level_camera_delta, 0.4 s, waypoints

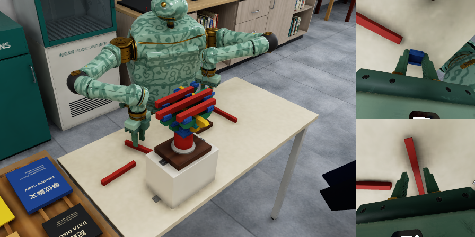R -130 794 975, 0 100 1, 48 -1 88, 34. L 163 785 1321, 0 100 0, -88 0 48, 29. Base. Camera 1642, 2 57 82, 100 -3 0

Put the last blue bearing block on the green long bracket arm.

R500500500 L497418477500445500473 B500500500
